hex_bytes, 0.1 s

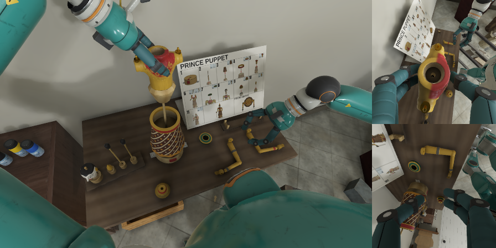R 231 514 318, -56 82 -7, 42 21 -88, 35, tips 0 -26 145, 12 25 147, -12 26 147. L -58 257 346, 51 82 26, 49 -2 -87, 49, tips 0 34 145, 12 -30 146, -12 -33 146. Base. Camera 709, 2 82 57, 100 -3 0

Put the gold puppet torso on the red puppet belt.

800800800800800800B958008008008008008008008008007EB80681380C800807BA3800800800800800800800800800800800800
